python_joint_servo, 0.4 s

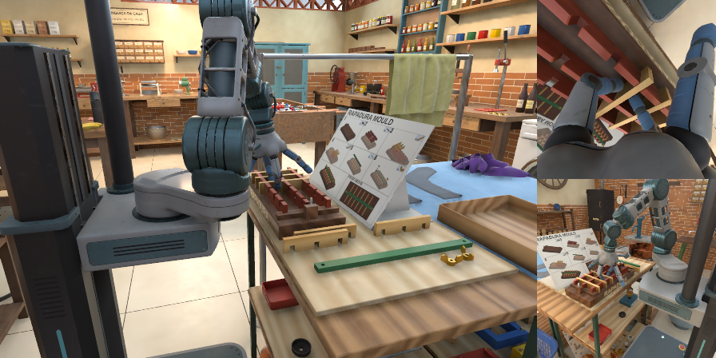R joints 47 -115 15 120 13 40 -33, 361 183 864, 19 1 -98, -4 100 0, 21, tips 0 -20 157, 118 0 143, 0 20 157, -114 0 146. Torso joints 542. Base. Camera 123 -736 1187, 22 92 -31, 97 -23 -1
arm.servo_j([0.812, -2.007, 0.269, 2.088, 0.227, 0.694, -0.575])
arm.gripper.move(0.021)
arm.move_thumb(0.000, -0.020, 0.157)
arm.move_index(0.118, 0.000, 0.143)
arm.move_middle(0.000, 0.020, 0.157)
arm.move_ring(-0.114, 0.000, 0.146)
torso.move(0.542)
base.move(0.000, 0.000, 0.000)

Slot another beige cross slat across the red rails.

arm.servo_j([0.906, -2.068, 0.158, 2.087, 0.226, 0.811, -0.508])
arm.move_index(0.124, 0.000, 0.138)
arm.move_ring(-0.123, 0.000, 0.139)
torso.move(0.541)
base.move(0.000, 0.000, -0.001)
